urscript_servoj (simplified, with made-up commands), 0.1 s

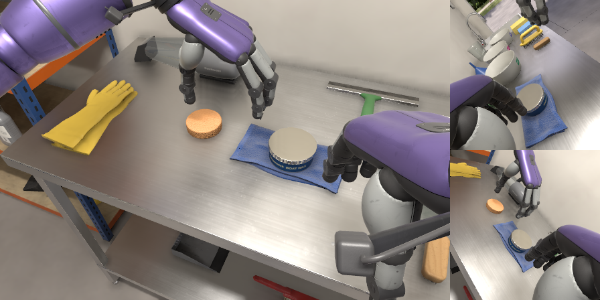R joints 81 39 -49 127 68 -101 50, 635 -174 205, 0 0 -100, 91 42 0, 168, tips 26 -19 216, 37 182 218, 7 183 220, -22 184 213, -49 181 180. L joints 88 22 -60 58 98 -84 -50, 917 154 120, 1 0 -100, -9 100 -1, 146, tips 26 4 218, 37 -168 220, 7 -168 219, -22 -168 212, -48 -168 186. Torso joints 394. Camera 350 -120 620, 62 30 -73, 40 -92 -4
right: servoj([1.4090, 0.6778, -0.8478, 2.2215, 1.1892, -1.7618, 0.8677])
right: rq_move(0)
right: set_thumb([0.026, -0.019, 0.216])
right: set_index([0.037, 0.182, 0.218])
right: set_middle([0.007, 0.183, 0.220])
right: set_ring([-0.022, 0.184, 0.213])
right: set_little([-0.049, 0.181, 0.180])
left: servoj([1.5294, 0.3757, -1.0525, 1.0142, 1.7089, -1.4739, -0.8767])
left: rq_move(34)
left: set_thumb([0.026, 0.004, 0.218])
left: set_index([0.037, -0.168, 0.220])
left: set_middle([0.007, -0.168, 0.219])
left: set_ring([-0.022, -0.168, 0.212])
left: set_little([-0.048, -0.168, 0.186])
set_torso([0.394])

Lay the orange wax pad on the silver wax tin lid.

right: servoj([1.4082, 0.6780, -0.8492, 2.2217, 1.1879, -1.7623, 0.8677])
right: set_thumb([0.026, -0.018, 0.216])
right: set_ring([-0.021, 0.184, 0.213])
right: set_little([-0.049, 0.181, 0.179])
left: servoj([1.5234, 0.4135, -1.0519, 0.9832, 1.7219, -1.5042, -0.9334])
left: set_little([-0.048, -0.170, 0.186])
